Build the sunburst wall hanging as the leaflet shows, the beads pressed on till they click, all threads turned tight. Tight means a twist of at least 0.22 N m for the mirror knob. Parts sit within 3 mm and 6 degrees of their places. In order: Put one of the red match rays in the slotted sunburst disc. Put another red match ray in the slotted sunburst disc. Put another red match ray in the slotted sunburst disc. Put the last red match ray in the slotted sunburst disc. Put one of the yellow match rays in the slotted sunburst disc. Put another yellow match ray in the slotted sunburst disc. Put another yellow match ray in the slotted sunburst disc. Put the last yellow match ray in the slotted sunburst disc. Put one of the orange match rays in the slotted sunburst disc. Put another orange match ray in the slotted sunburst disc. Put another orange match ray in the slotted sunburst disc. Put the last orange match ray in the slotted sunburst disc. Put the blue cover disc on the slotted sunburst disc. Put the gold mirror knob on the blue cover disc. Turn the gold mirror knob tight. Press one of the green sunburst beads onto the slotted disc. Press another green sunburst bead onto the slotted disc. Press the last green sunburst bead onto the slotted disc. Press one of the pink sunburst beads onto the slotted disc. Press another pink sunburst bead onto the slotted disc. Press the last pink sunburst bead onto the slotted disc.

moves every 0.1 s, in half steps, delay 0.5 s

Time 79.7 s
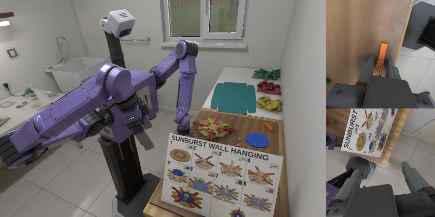C531 R477599370531595503510500401094e387584350 L510693450500600500413500549030e519562483

hold
L500486500
L501470501500498500500
L504448504500490500500
L510434510500478500500
L521442521500454500500
L531460531500430500500
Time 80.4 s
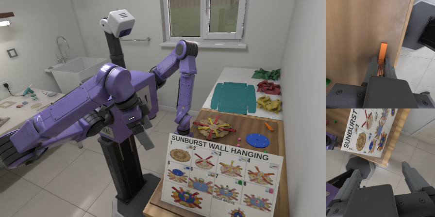C531 R477599370531595503510500401094e387584350 L510693450500600500413500549017e519562483

L545480546500400500500
L555492555500376500500e479474524
L562498563500360500500e480478520
L565500565500354500500e482482515
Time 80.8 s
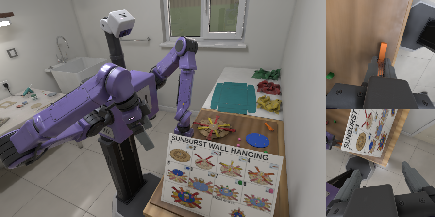C531 R477599370531595503511500401094e387584350 L511686450500600500410500543017e519557491

L567500565500352500500
L567500565501350499500
L567498565501350499500
L567498565501350499500
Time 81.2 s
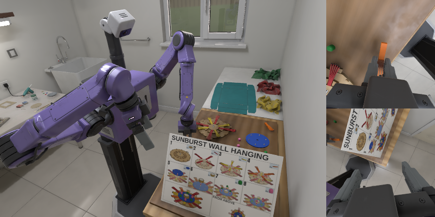C531 R477599370531595503510500401094e387584350 L517682457500600500400500493017e516552496

L567500565500352500500
L565506565500354500500
L559516560500368500500
L549524550501388499500
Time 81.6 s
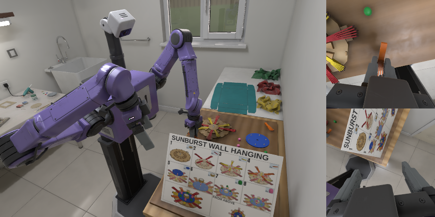C531 R477599370531595503511500401094e387584350 L528682467500600500435500424017e514550498

L537526537501416499500
L525522526501442499500
L515514516
L506508509500484500500
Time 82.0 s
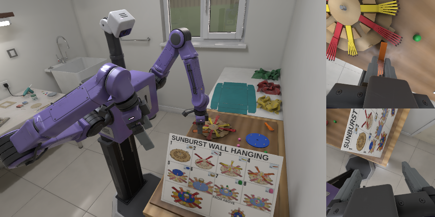C531 R477599370531595503511500401094e387584350 L538683477500600499509500400017e515551499

hold
hold
hold
L499510499500502500500
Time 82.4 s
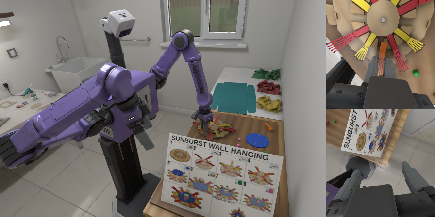C531 R477599370531595503510500401094e387584350 L544686482500600500550500413017e517553497

L497518497
L499520496
L501516499
L504510501
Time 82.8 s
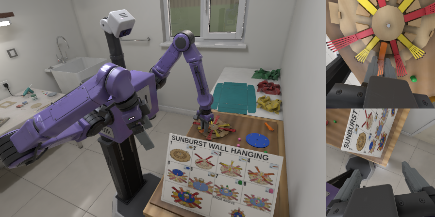C531 R477599370531595503510500401094e387584350 L544687483500600500556500417017e518554497

L506506506
L504506504
L503508503
hold
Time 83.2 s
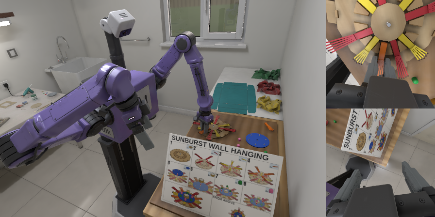C531 R477599370531595503510500401094e387584350 L544690483500600500555500417017e520555496

L501506501500500500511
L500504500
hold
hold
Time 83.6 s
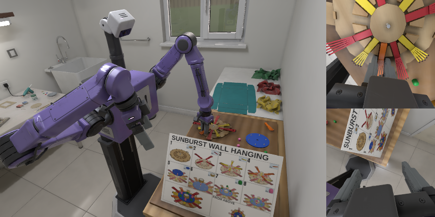C531 R477599370531595503510500401094e387584350 L545691483500600500555500417017e521556496

hold
hold
L500486500
L501472501500502500500
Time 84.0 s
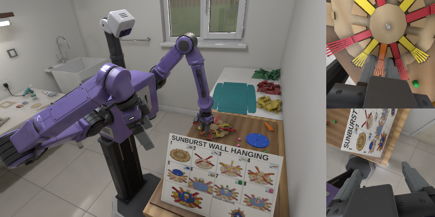C531 R477599370531595503510500401094e387584350 L545691483500600500555500417028e522557496

L507456510500504500500
L515450521499508499500e476468547
L532458541497516497500
L549472561496524499500
L559486577494530497500
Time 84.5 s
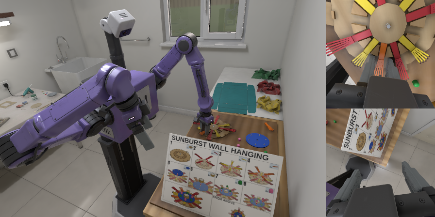C531 R477599370531595503510500401094e387584350 L545690483500600500555500417028e520556496

L563496581494532497500
L552500570496528499500
L536500551499520499500
L521500530
